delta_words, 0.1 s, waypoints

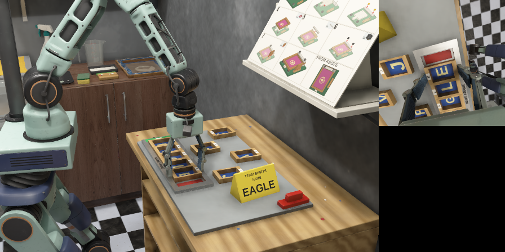R -13 679 1186, 1 100 1, -93 1 -36, 89. Camera 723, 0 41 91, 100 0 0

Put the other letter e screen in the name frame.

R down 4 ccw 1 close 5
